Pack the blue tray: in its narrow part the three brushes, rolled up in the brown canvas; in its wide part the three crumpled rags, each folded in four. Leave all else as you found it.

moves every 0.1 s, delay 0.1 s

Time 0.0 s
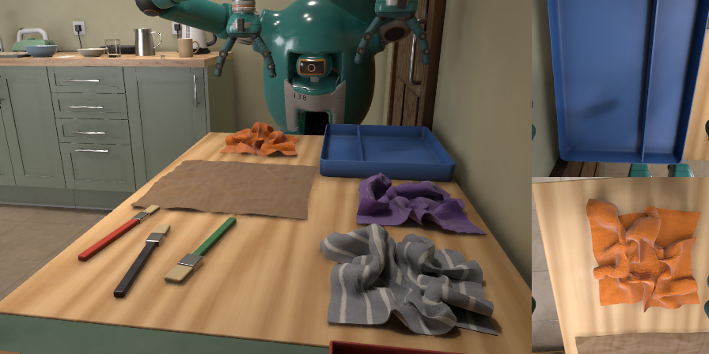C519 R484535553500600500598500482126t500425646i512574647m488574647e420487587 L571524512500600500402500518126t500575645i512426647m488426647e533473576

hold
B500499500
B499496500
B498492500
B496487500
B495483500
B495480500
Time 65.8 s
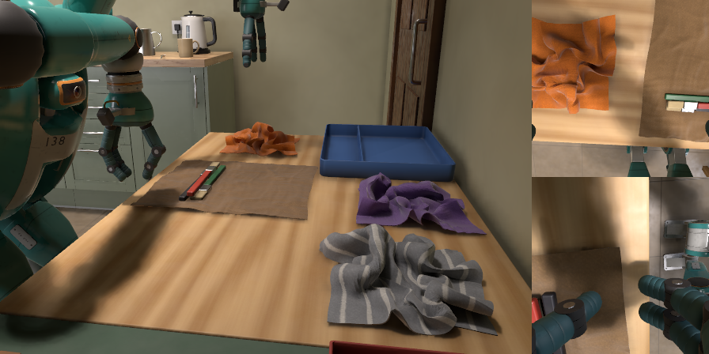C519 R439568443500600500402500518028t500477646i512522647m488522647e429509370 L492524518500600500484500401126t500575645i512426647m488426647e429472479

hold
hold
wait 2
L500500501500501500500
L500500503
L500500505501502500500
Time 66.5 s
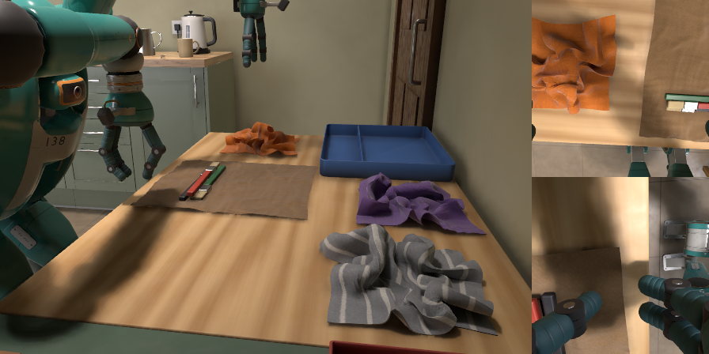C519 R439568443500600500402500518028t500477646i512522647m488522647e429509370 L492524518500600500483500401126t500575645i512426647m488426647e429472479

L500499507501503500500e502505499
L499499508501504499500e503506499
L499499509502504499500e502505499
L499499511502505499500e503505500
L499499513502506500500e504506500
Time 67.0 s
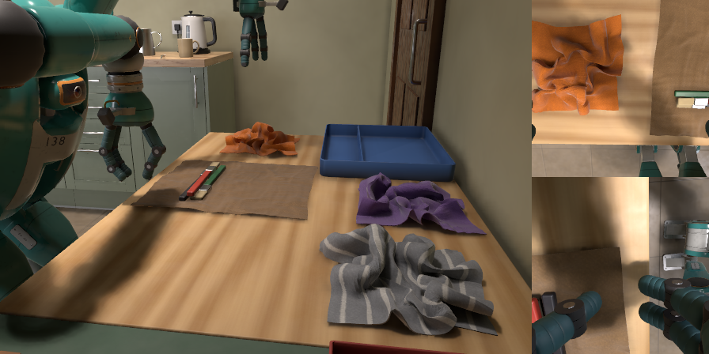C519 R439568443500600500402500518028t500477646i512522647m488522647e429509370 L492524522501600502478502403126t500575645i512426647m488426647e430474479

L498498514502507500500e505507500
L498498515503507499500e505507500
L497498515503508499500e505508500
L497497516504509499500e505509500
L497497517504510500500e507510501
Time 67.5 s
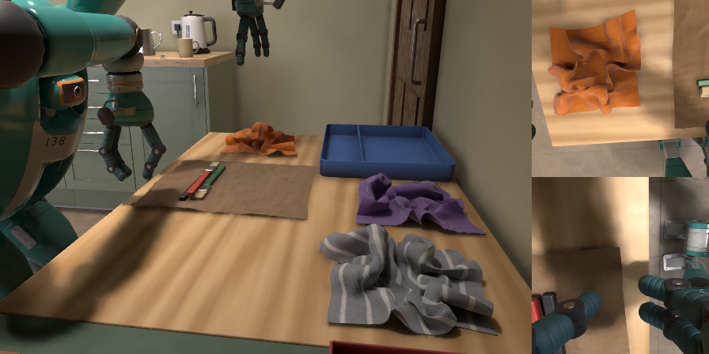C519 R439568443500600500402500518028t500477646i512522647m488522647e429509370 L491523529502600507466507406126t500575645i512426647m488426647e432478479

L496496518504511500500e507510501
L495495518505512500500e505509500
L495495518505513500500e506512500
L494494518505513500500e506513500
L493494518506514500500e506514500
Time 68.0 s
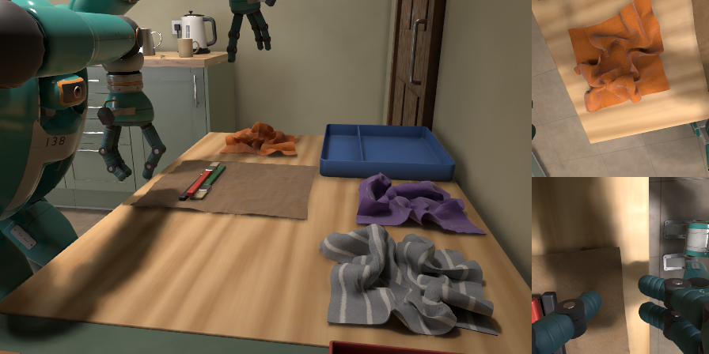C519 R439568443500600500402500518028t500477646i512522647m488522647e429509370 L488520539505599514446514417126t500575645i512426647m488426647e436483479

L493493517507515500500e507515501
L493492516507516500500e506516500
L492492515508517501500e507516501
L491491514508518502500e505515501
L490491513509518502500e505517501
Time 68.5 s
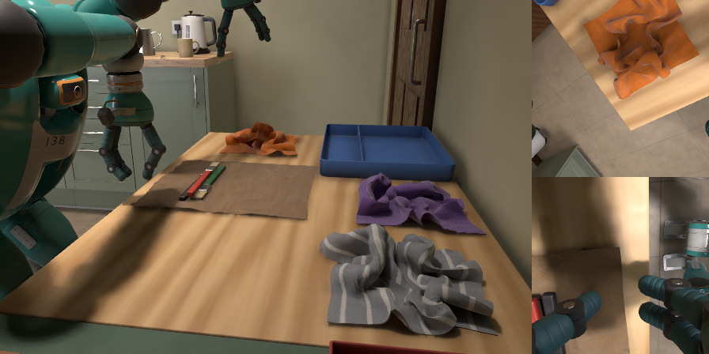C519 R439568443500600500402500518028t500477646i512522647m488522647e429509370 L484516548510597524425523438126t500575645i512426647m488426647e439491479

L490490512510519502500e505519501
L490490510510521503500e504520500
L490490509511522504500e504519501
L490489507512522504500e503519501
L489490505513522505500e502520501
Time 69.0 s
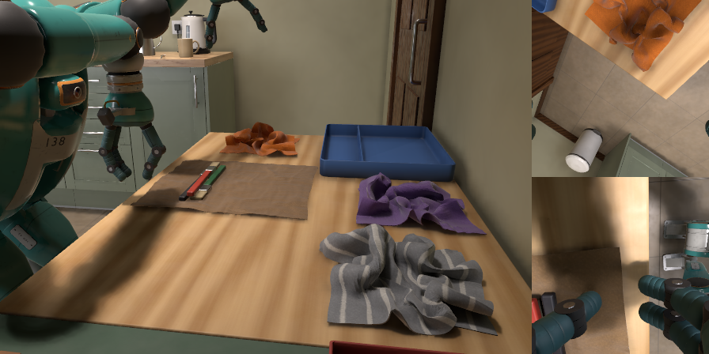C519 R439568443500600500402500518028t500477646i512522647m488522647e429509370 L479511555517592536407527474126t500575645i512426647m488426647e441500480

L489490503513523506500e502522501
L490491501514524507500e502520503
L490491500515525508500e501522502
L490491498516526508500e500523502
L490492496517526509500e500523503
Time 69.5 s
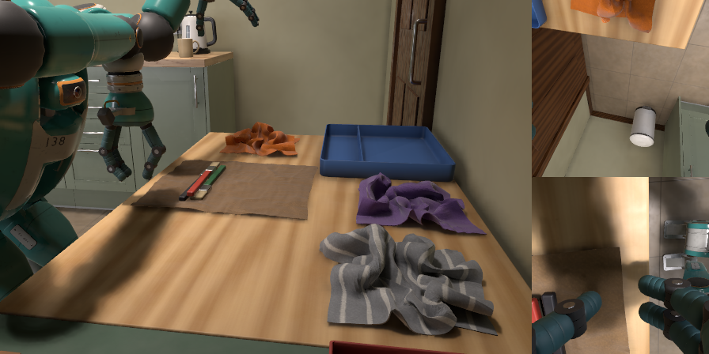C519 R439568443500600500402500518028t500477646i512522647m488522647e429509370 L474505556526583549404517522126t500575645i512426647m488426647e442512481

L492493494518527509500e499524503
L494493493519528509500e500524505
L499493491522530508500e500528508
L510492490525532503500e504533515
L523488491523530495500e510533522
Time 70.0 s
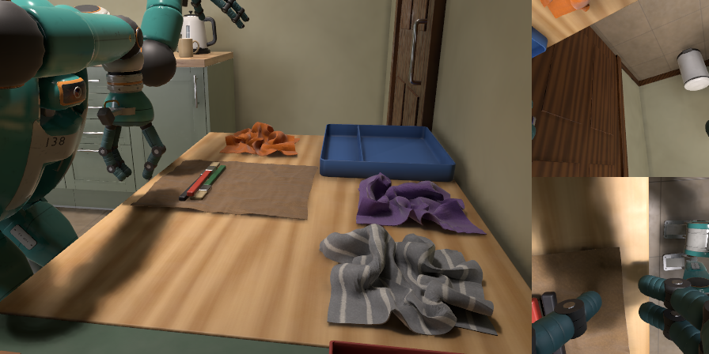C519 R439568443500600500402500518028t500477646i512522647m488522647e429509370 L471501553542569558428487568126t500575645i512426647m488426647e442525483

L532486492517524489500e514529526
R500500500 L534484492511518485500e514523528
L532484491506516483500e514520529
L529484490501514482500e514518530
L526485490498513482500e514516532
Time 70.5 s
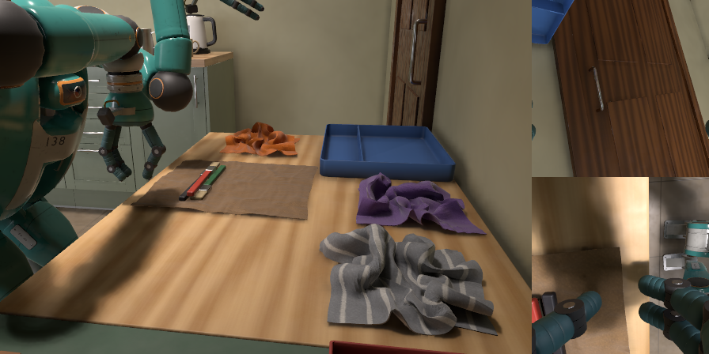C519 R439568443500600500402500518028t500477646i512522647m488522647e429509370 L487492548576540550456475586126t500575645i512426647m488426647e448540497

L524486488496514483500e513515534
L521488486494514485500e512514535
L517490485492514487500e511512536
L514492483491514488500e509511537
L511492481491515490500e509509538
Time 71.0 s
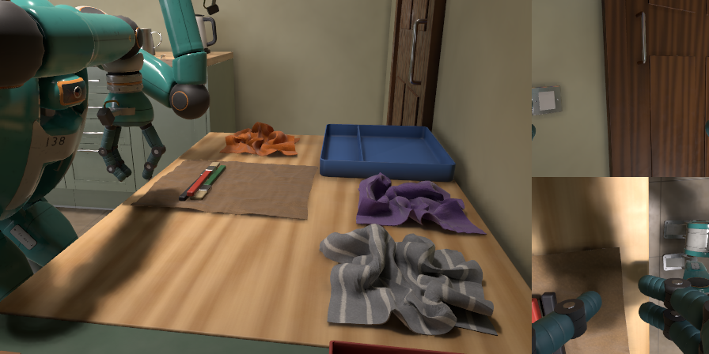C519 R439568443500600500402500518028t500477646i512522647m488522647e429509369 L499485541594518527474493596126t500575645i512426647m488426647e455547515

L507494477491516493500e508505539
L504495473493518495500e507502538
L500496467496519497500e507499536
L496497462500520499500e507494534
L492498455505521500500e508490531
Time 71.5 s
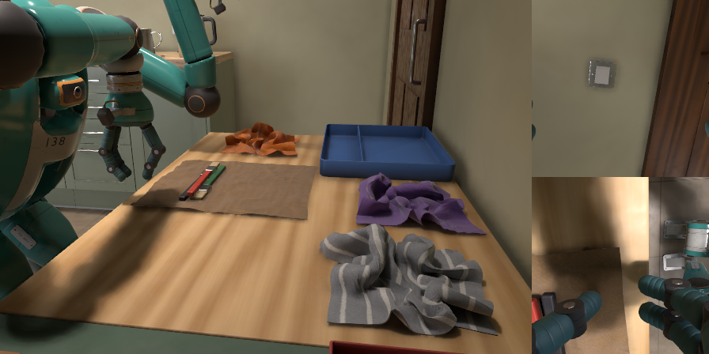C519 R439569443500600500402500518028t500477646i512522647m488522647e429509369 L503482526600508496503508600126t500575645i512426647m488426647e459550535

L488501450511523500500e508486528
L484507446517524501500e509482525
L480512445522524501500e509478522
L477518446526524501500e509475519
L474525450529524501500e508473517
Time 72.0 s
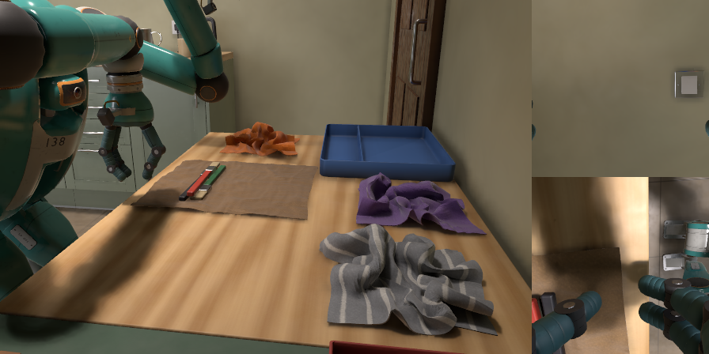C519 R439568443500600500402500518028t500477646i512522647m488522647e429509370 L496484499590516460542486590126t500575645i512426647m488426647e463541550

L474532457530523501500e507473516
L474537466530522502500e506473516
L476541476530520504500e505474515
L477542485528518506500e503474514
L479543493526516507500e501474515
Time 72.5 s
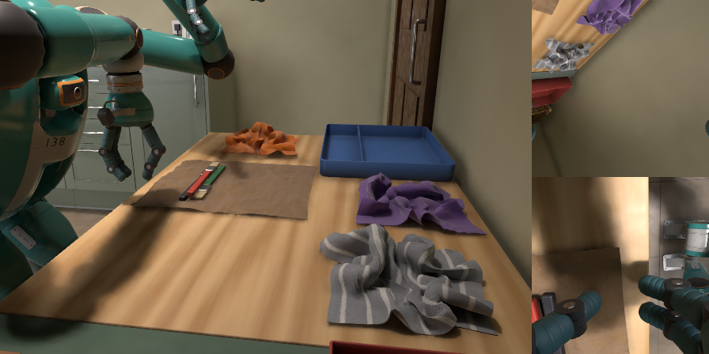C519 R439568443500600500402500518028t500477646i512522647m488522647e429509370 L482503478569546445572450549126t500575645i512426647m488426647e467527558

L480542501525514508500e501477515
L482540508523512510500e500480514
L483537513521510511500e498479513
L484534516519508511500e498481513
L485530518518507511500e498483512
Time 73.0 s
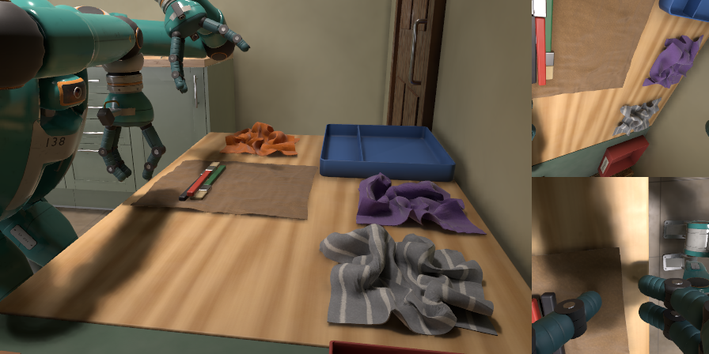C519 R439568443500600500402500518028t500477646i512522647m488522647e429509370 L471526480547578458587451506126t500575645i512426647m488426647e467515566

L485528520516506512500e496483511
L486523521514504512500e496485512
L487520521513503511500e496485510
L487517520512502511500e497487508
L488513519510501510500e497490508
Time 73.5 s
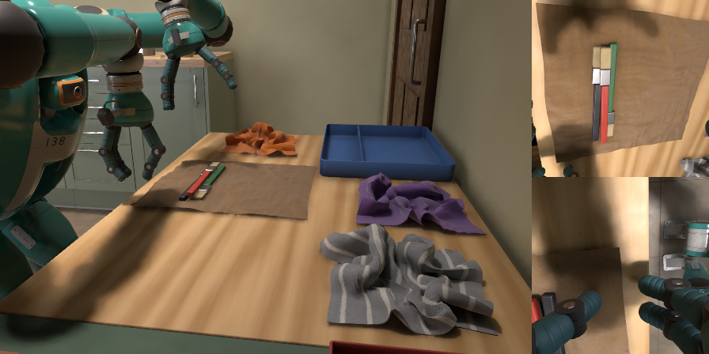C519 R439568443500600500402500518028t500477646i512522647m488522647e429509370 L462541491525595479595471486126t500575645i512426647m488426647e465507572

L489512518509501510500e497492508
L490509516507501509500e496491508
L491507513506500508500e496490506
L492506512505500507500e497494504
L493505510504500506500e497494504
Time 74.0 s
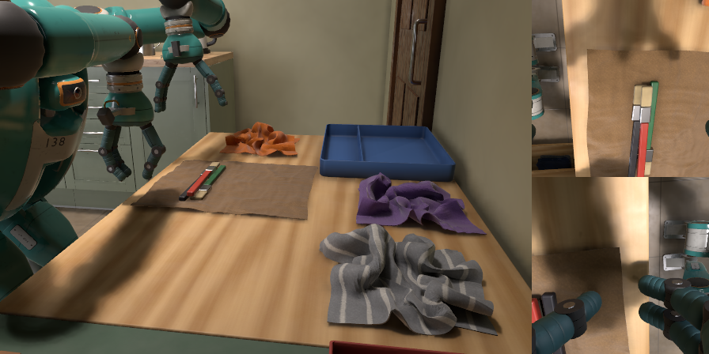C519 R439568443500600500402500518028t500477646i512522647m488522647e429509370 L456547500508599494598491482126t500575645i512426647m488426647e463501576

L495504508503499505500
L497501506502499503500
L497503505502500502500
L498500502
L499500500501500501500
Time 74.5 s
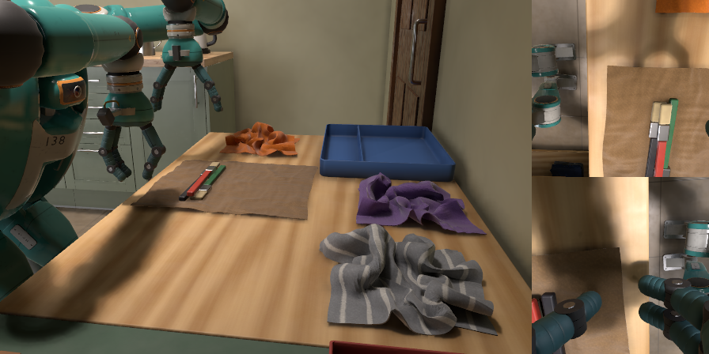C519 R439569443500600500402500518028t500477646i512522647m488522647e429509370 L453549504501600499598499482126t500575645i512426647m488426647e462500578

hold
L500500500500500500500
hold
L500500500t500498500i500501500m500501500
L499503499t500493503i500505502m500505502
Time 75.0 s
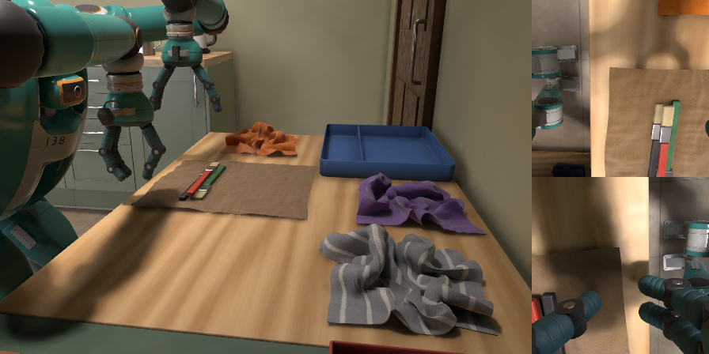C519 R439568443500600500402500518028t500477646i512522647m488522647e429509370 L453549505500600500598500482126t500575645i512426647m488426647e462500578

L498506499t500496500i500504500m500504500
L498507499t500495501i500504501m500504501
L498507499t500486503i500511503m500511503e500499500
L497507499t500498499i500503499m500503499
L497507499
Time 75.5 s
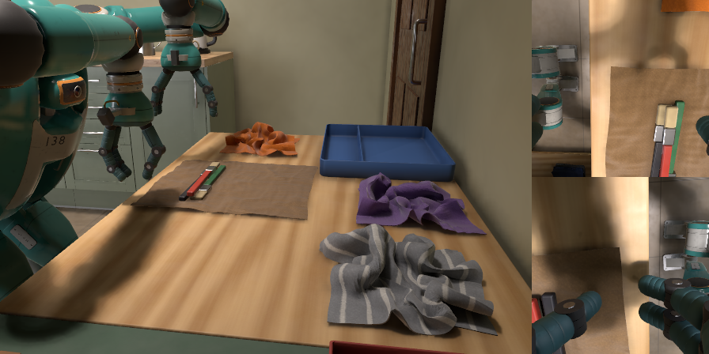C519 R439568443500600500402500518028t500477646i512522647m488522647e429509370 L452551504500600500598500482116t500566648i512433648m488433648e462501578

L498507499t500503497i500498498m500498498
L498507499t500499499i500502499m500502499
L498507499t500496500i500504500m500504500
L498507499t500495500i500504500m500504500
L498507499i500504500m500504500
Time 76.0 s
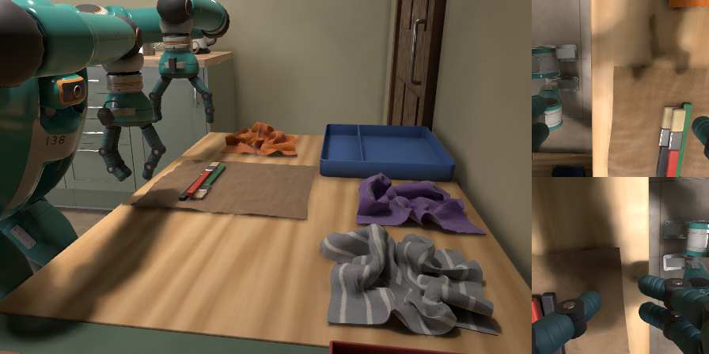C519 R439568443500600500402500518028t500477646i512522647m488522647e429509370 L451555503500600500598500482110t500564646i512437647m488437647e463503577

L498507499i500504500m500504500
L498507500t500499500i500504500m500504500
L498507500t500494500i500504500m500504500
L498507499t500497500i500504500m500504500
L499507499t500493500i500504500m500504500
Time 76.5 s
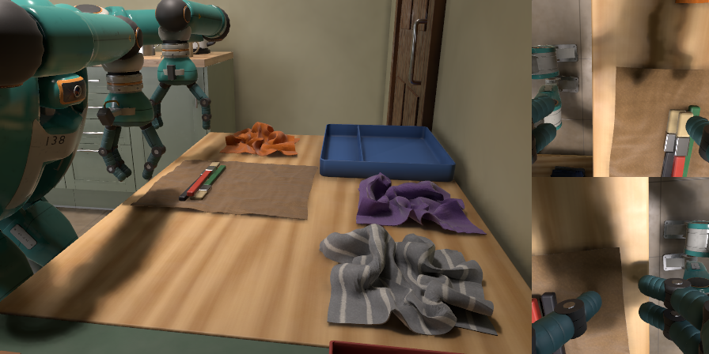C519 R439568443500600500402500518028t500477646i512522647m488522647e429509370 L450559503500600500598500482099t500559646i512443647m488443647e463505577

L499507499t500498500i500504500m500504500
L499506499t500494500i500504500m500504500
L499506500t500494500i500504500m500504500
L499507500t500494500i500505500m500505500
L498507500t500494500i500505500m500505500
